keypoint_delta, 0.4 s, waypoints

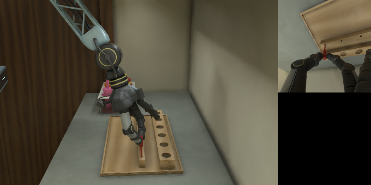R -9 453 859, 32 94 -14, 33 3 94, 10, tips 0 -17 176, 30 125 157, 0 16 178, -30 124 157. Camera 570, -1 33 94, 100 2 0

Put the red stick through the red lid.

R499493500503500510497500492t500506497i500490508m500489495r500492507
